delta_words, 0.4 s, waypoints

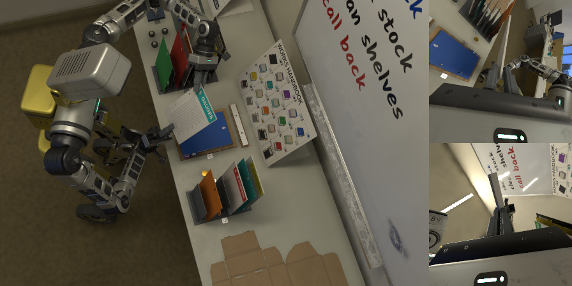R -51 1735 700, 63 -75 20, 66 65 39, 3. L 43 1585 790, -13 60 -79, -66 -65 -39, 15. Base. Camera 1916, 6 94 35, 100 -6 0

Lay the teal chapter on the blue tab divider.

R right 0 tipaway 0 close 3 L right 5 up 15 away 16 tipaway 0 close 1 B500500500
